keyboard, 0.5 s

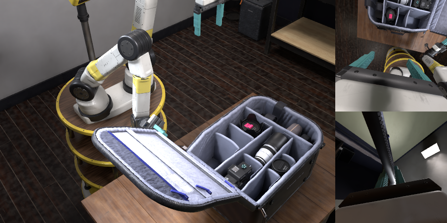R -59 948 907, 38 -43 -82, 63 -53 57, 22. L 140 716 1300, 0 100 0, -77 0 -63, 110. Camera 1333, -2 67 74, 100 4 0

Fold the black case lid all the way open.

R> a32 f45 s30 i14 l15 x22
